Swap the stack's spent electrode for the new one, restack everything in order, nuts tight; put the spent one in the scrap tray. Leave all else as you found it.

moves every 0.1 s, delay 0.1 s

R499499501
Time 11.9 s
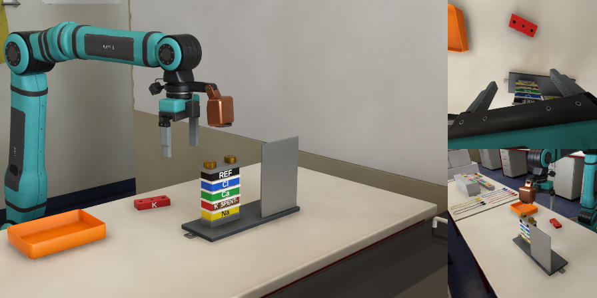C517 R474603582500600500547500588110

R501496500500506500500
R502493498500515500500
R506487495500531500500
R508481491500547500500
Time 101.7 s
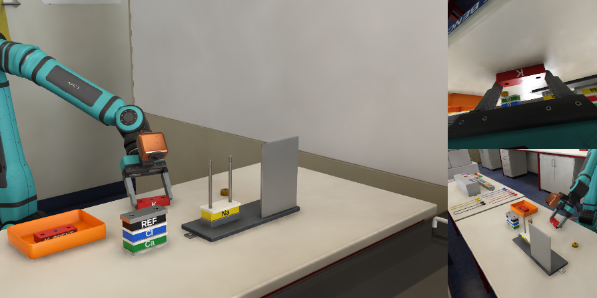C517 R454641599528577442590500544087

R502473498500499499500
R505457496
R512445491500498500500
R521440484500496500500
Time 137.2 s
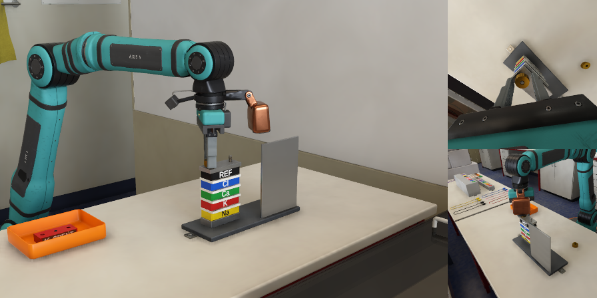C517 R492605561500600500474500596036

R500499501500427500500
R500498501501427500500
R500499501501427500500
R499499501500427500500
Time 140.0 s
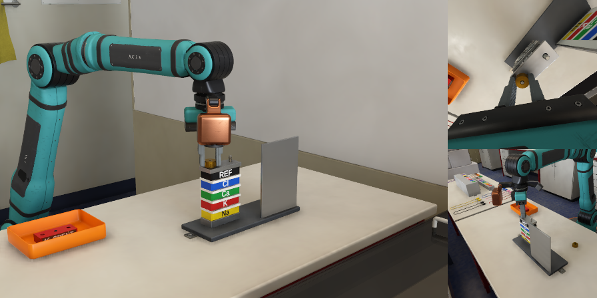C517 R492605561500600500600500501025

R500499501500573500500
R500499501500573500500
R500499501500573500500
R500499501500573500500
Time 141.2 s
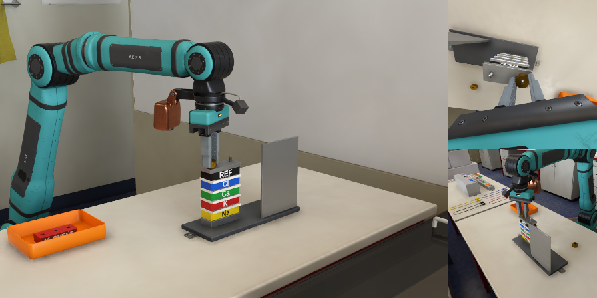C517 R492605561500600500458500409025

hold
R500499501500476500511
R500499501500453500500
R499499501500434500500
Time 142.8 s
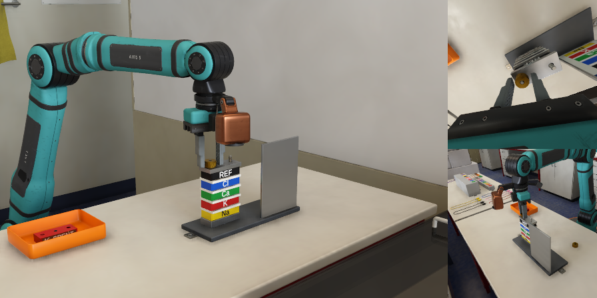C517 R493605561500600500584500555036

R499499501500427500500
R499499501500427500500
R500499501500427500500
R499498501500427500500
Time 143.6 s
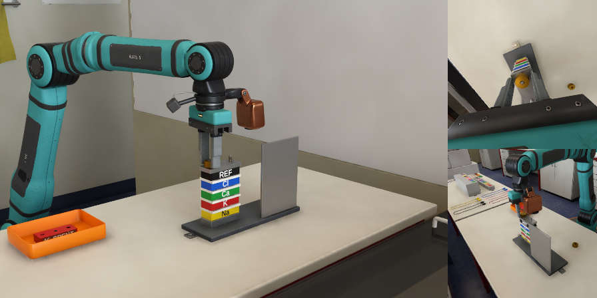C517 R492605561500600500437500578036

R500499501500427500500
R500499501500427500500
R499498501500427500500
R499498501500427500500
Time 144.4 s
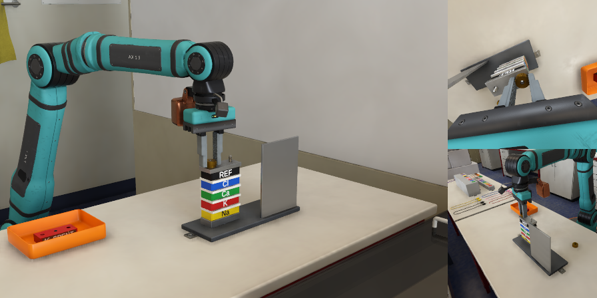C517 R492605561500600500414500448026

R500499501500569500500
R500499501500573500500
R499499501500573500500
R499499501500573500500
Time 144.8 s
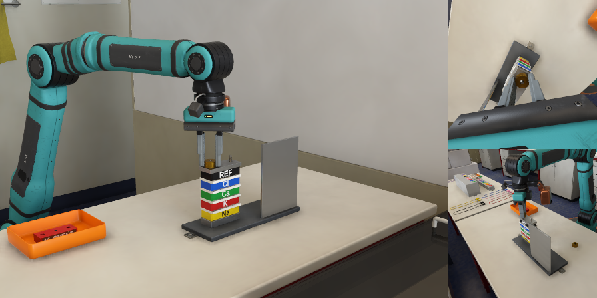C517 R492605561500600500402500521026

R499499501500573500500
R499499501501573500500
R499499501501573500500
R499499501501573500500
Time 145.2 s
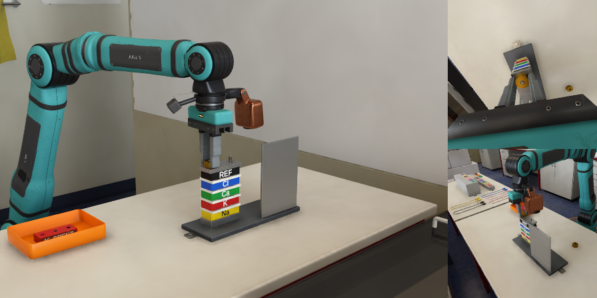C517 R492605561500600500450500586026

R499499501500573500500
R499499501500573500500
R499499501500573500500
R499499501500573500500
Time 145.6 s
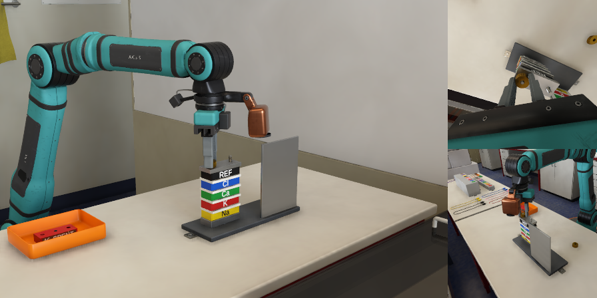C517 R492605561500600500530500595026

R499499501500573500500
R499499501500573500500
R499499501501573500500
R499499501501573500500
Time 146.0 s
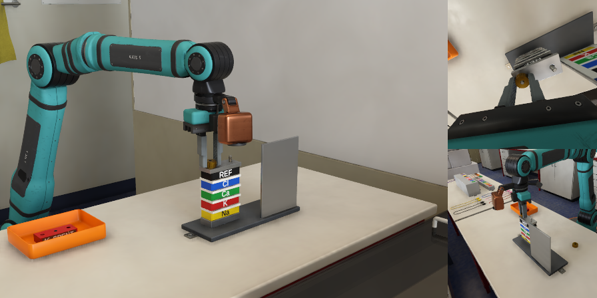C517 R492606561500600500591500542026

R499499501500573500500
R499499501500573500500
R500499501500573500500
R500499501500573500500
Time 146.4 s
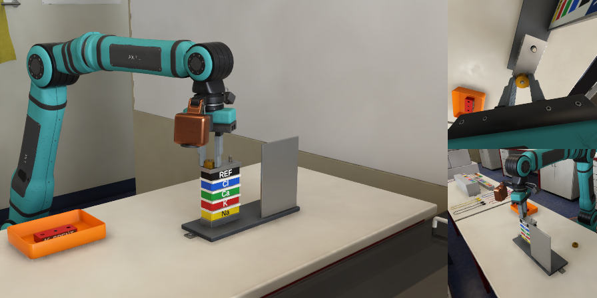C517 R492606561500600500592500460026

R500499501500574500500
R500499501500574500500
R500499501500573500500
R500499501500573500500
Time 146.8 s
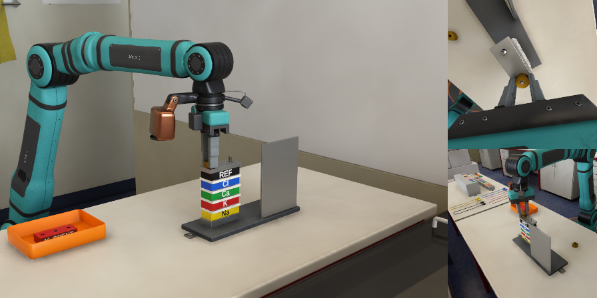C517 R492606561500600500532500405026

R500499501500569500500
R500499501500550500500
hold
R500499501500510500500
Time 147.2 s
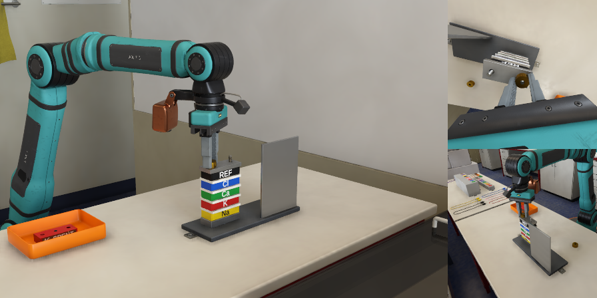C517 R492606561500600500462500407026

hold
hold
hold
R500499501500476500510
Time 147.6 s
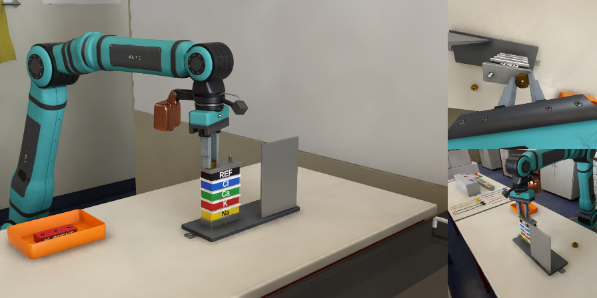C517 R492606561500600500458500409026

R500499501500453500500
R500499501500434500500
R499498501500429500500
R499498501500427500500
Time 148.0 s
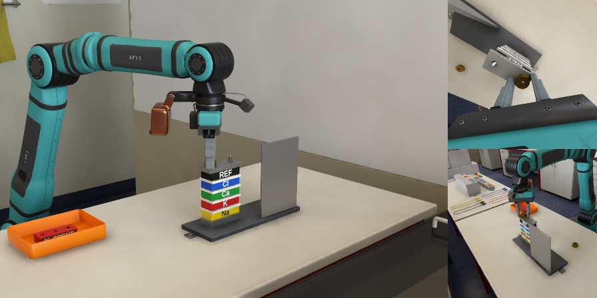C517 R493606561500600500506500400036

R499499501500427500500
R499499501500427500500
R499499501500427500500
R499498501500427499500
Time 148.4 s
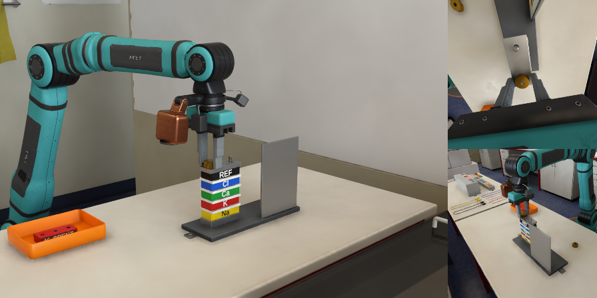C517 R493606561500600501578501438036

R499498501500427499500
R499499501499428499500
R499499501499428499500
R500499501499427499500
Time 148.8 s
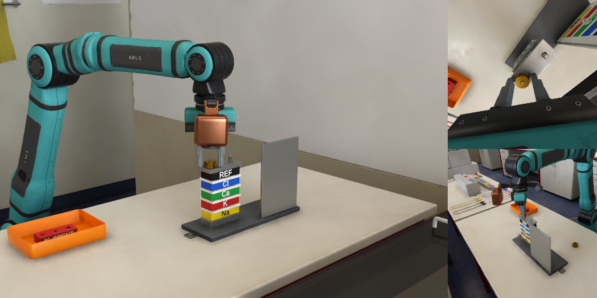C517 R492606561500600500599500516036

R500498501500427500500
R500498501500427500500
R499499501500427500500
R499499501500427500500
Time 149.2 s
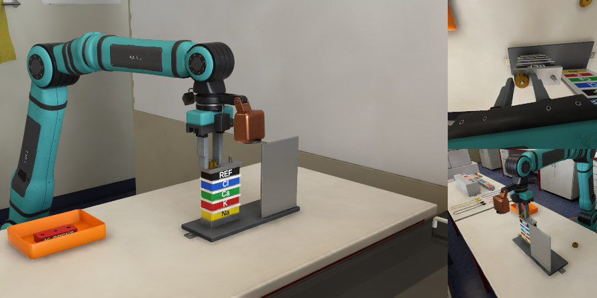C517 R493606561500600500555500584036

R499499501500427500500
R499498501500428500500
R499499501500428500500
R499498501501428500500
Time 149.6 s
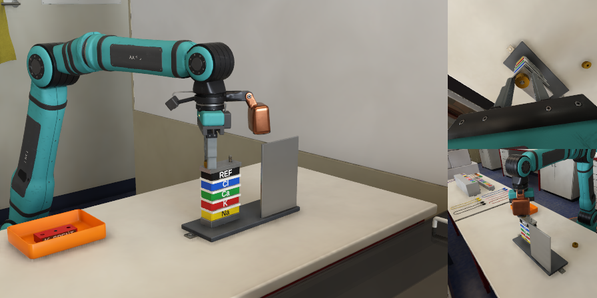C517 R492606561500600500475500597036

R499499501501427500500
R500499501501427500500
R500499501500435500464
R500498501500473500500
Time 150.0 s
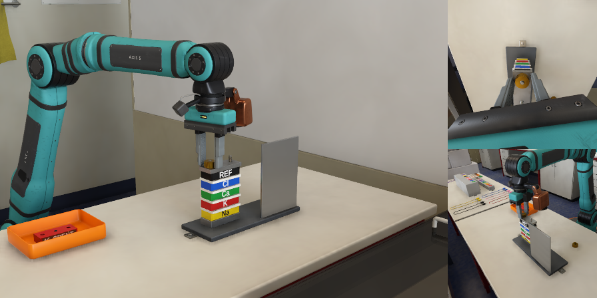C517 R492606561500600500412500547036

R499498501500518500500
R499498501500554500500
R499498501500569500500
R499498501500573500500
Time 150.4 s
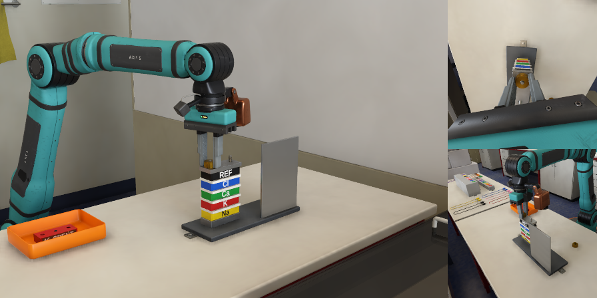C517 R492606561500600500420500560026

R499498501500573500500
R499498501500573500500
R499498501500573500500
R499498501500573500500
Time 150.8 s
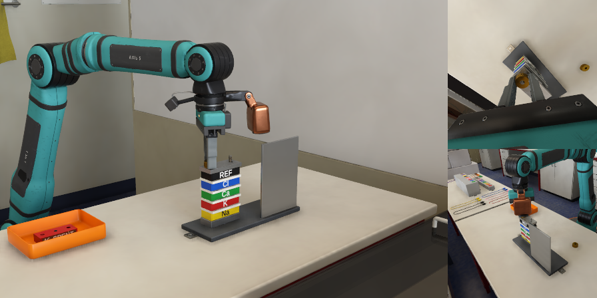C517 R493606561500600500490500600026

R499498501500573500500
R499498501500573500500
R499498501500573500500
R499498501500573500500
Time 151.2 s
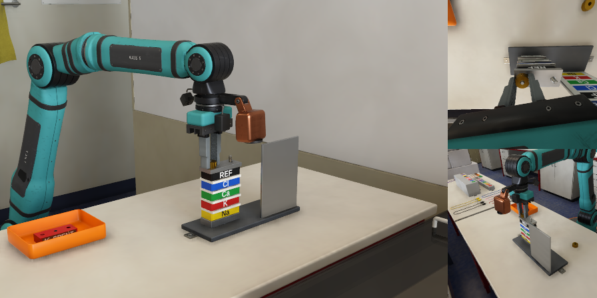C517 R492606561500600500567500574026

R499498501500574500500
R499498501500574500500
R499498501500574500500
R499498501500573500500
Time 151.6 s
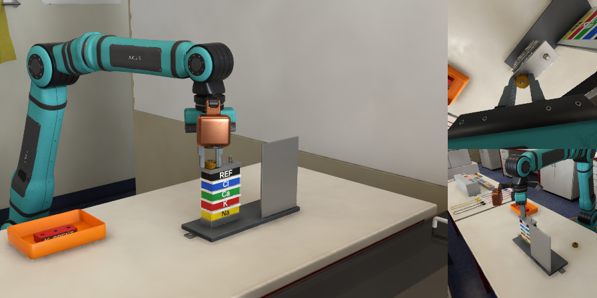C517 R492606561500600500600500500026

R500498502500573500500
R500498501500573500500
R500498501500574500500
R500498501500574500500
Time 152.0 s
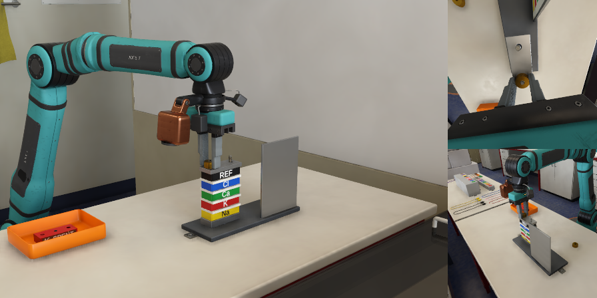C517 R492606561500600500568500427026

R500498501500574500500
R499498501500574500500
R499499501501570500500
R499499501501550500500
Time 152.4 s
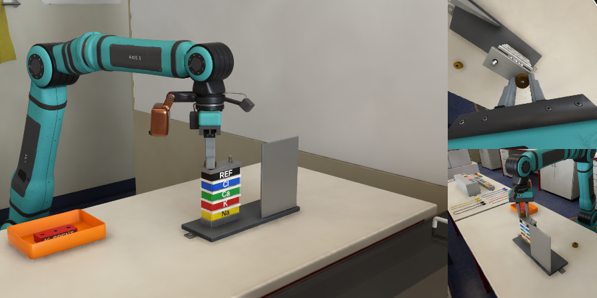C517 R493606561500600500492500400026

R499499501501529500500
hold
hold
hold
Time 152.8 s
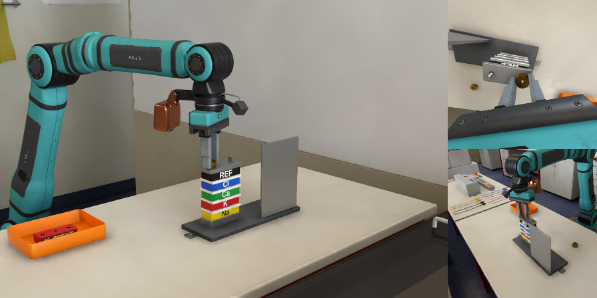C517 R492606561500600500458500409025

hold
R500499501500500500521
hold
hold
R499498501
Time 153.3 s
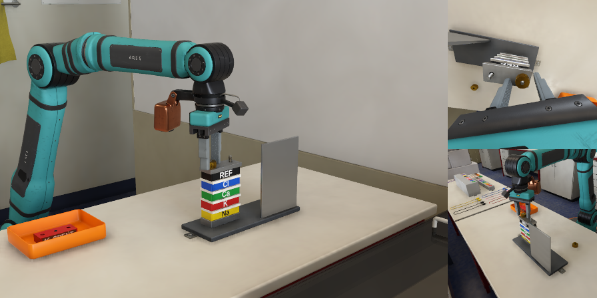C517 R493606561500600500458500409046

R499493501
R499485501
R500474505500495500500
R501465512500487500500
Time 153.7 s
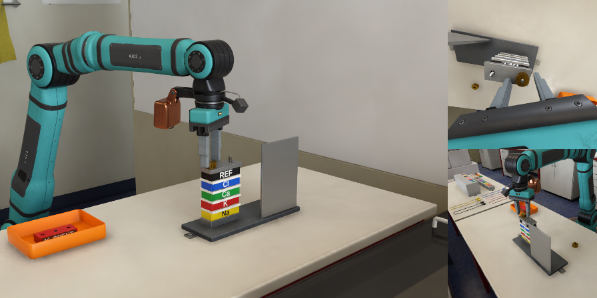C517 R492603561500600501458501409046

R503469524500472500504
R504482538499454500500
R506499548499440500500
R507510555500433499500
